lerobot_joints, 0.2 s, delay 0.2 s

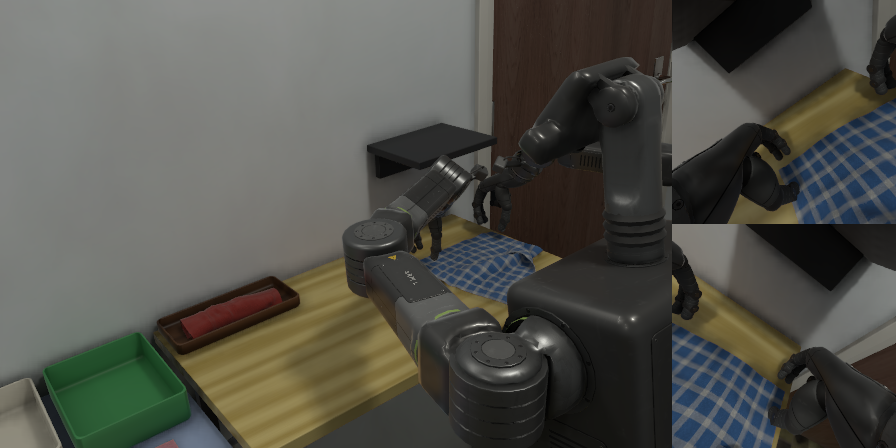R joints 99 64 -86 89 76 -59 31, 605 -373 41, 0 8 -100, 100 -2 0, 41, tips 15 19 125, 23 75 126, 7 76 125, -10 40 66, -22 39 60. L joints 100 -12 -87 55 56 -75 72, 610 -175 40, -1 -8 -100, -100 2 0, 40, tips 15 -20 124, 24 -75 125, 6 -75 125, -10 -40 66, -21 -39 59. Torso joints 185. Base. Camera -318 650 672, 76 -50 -41, -58 -81 -8
{"right_j1.pos": 99.2, "right_j2.pos": 64.1, "right_j3.pos": -86.3, "right_j4.pos": 89.2, "right_j5.pos": 75.8, "right_j6.pos": -59.2, "right_j7.pos": 31.2, "right_grip.pos": 43, "right_thumb_x.pos": 15.1, "right_thumb_y.pos": 18.7, "right_thumb_z.pos": 124.5, "right_index_x.pos": 23.3, "right_index_y.pos": 74.6, "right_index_z.pos": 125.6, "right_middle_x.pos": 6.6, "right_middle_y.pos": 75.6, "right_middle_z.pos": 125.1, "right_ring_x.pos": -9.9, "right_ring_y.pos": 40.1, "right_ring_z.pos": 65.9, "right_little_x.pos": -21.7, "right_little_y.pos": 39.0, "right_little_z.pos": 60.0, "left_j1.pos": 100.1, "left_j2.pos": -12.5, "left_j3.pos": -87.3, "left_j4.pos": 55.3, "left_j5.pos": 56.4, "left_j6.pos": -74.6, "left_j7.pos": 72.0, "left_grip.pos": 41, "left_thumb_x.pos": 14.9, "left_thumb_y.pos": -19.8, "left_thumb_z.pos": 124.2, "left_index_x.pos": 23.8, "left_index_y.pos": -74.6, "left_index_z.pos": 125.4, "left_middle_x.pos": 6.1, "left_middle_y.pos": -74.6, "left_middle_z.pos": 125.3, "left_ring_x.pos": -9.6, "left_ring_y.pos": -40.1, "left_ring_z.pos": 65.8, "left_little_x.pos": -21.4, "left_little_y.pos": -39.2, "left_little_z.pos": 59.2, "t1.pos": 184.8, "forward.pos": 0.0, "left.pos": 0.0, "turn_left.pos": 0.0}

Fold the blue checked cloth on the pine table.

{"right_j1.pos": 96.3, "right_j2.pos": 64.2, "right_j3.pos": -86.6, "right_j4.pos": 89.0, "right_j5.pos": 74.8, "right_j6.pos": -55.9, "right_j7.pos": 31.8, "right_grip.pos": 28, "right_thumb_x.pos": 15.2, "right_thumb_y.pos": 25.6, "right_thumb_z.pos": 124.5, "right_index_x.pos": 23.3, "right_index_y.pos": 65.4, "right_index_z.pos": 125.6, "right_middle_x.pos": 6.6, "right_middle_y.pos": 67.5, "right_middle_z.pos": 125.0, "right_ring_x.pos": -9.9, "right_ring_y.pos": 40.2, "right_ring_z.pos": 65.7, "right_little_x.pos": -21.4, "right_little_y.pos": 39.0, "right_little_z.pos": 60.1, "left_j1.pos": 97.6, "left_j2.pos": -12.3, "left_j3.pos": -88.5, "left_j4.pos": 55.8, "left_j5.pos": 54.4, "left_j6.pos": -73.2, "left_j7.pos": 73.3, "left_grip.pos": 28, "left_thumb_x.pos": 14.9, "left_thumb_y.pos": -25.5, "left_thumb_z.pos": 124.2, "left_index_x.pos": 23.8, "left_index_y.pos": -66.6, "left_index_z.pos": 125.3, "left_middle_x.pos": 6.1, "left_middle_y.pos": -66.6, "left_middle_z.pos": 125.3, "left_ring_x.pos": -9.6, "left_ring_y.pos": -40.0, "left_ring_z.pos": 65.8, "left_little_x.pos": -21.0, "left_little_y.pos": -39.3, "left_little_z.pos": 58.8, "t1.pos": 184.8, "forward.pos": 0.1, "left.pos": -0.1, "turn_left.pos": 0.0}
